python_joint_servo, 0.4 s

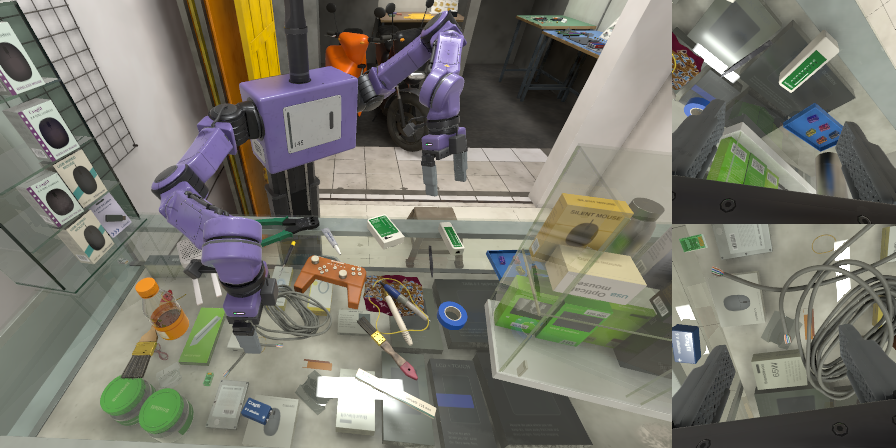R joints 82 44 119 59 -57 -136 6, 617 -395 1090, 0 0 -100, -83 56 0, 88. L joints 139 26 52 94 -41 -79 79, 569 120 1184, 35 1 -94, -6 100 -1, 94. Torso joints 814. Base. Camera 953 -429 1608, -63 39 -67, 53 85 -1
right.servo_j([1.430, 0.772, 2.071, 1.037, -0.988, -2.367, 0.100])
right.gripper.move(0.088)
left.servo_j([2.433, 0.447, 0.901, 1.636, -0.720, -1.378, 1.380])
left.gripper.move(0.094)
torso.move(0.814)
base.move(0.000, 0.000, 0.000)

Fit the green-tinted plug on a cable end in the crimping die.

right.servo_j([1.355, 0.779, 2.063, 1.038, -1.085, -2.232, 0.003])
right.gripper.move(0.013)
